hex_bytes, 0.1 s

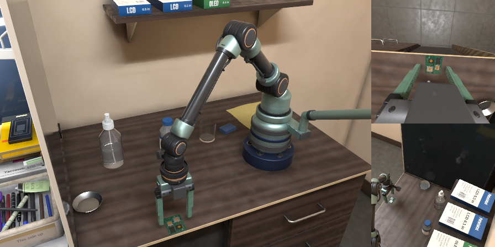R -29 657 607, -1 100 -1, -94 -1 -35, 68. Camera 1421, 0 52 86, 100 0 0

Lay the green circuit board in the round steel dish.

7FD7FB8538027FF81A3CD
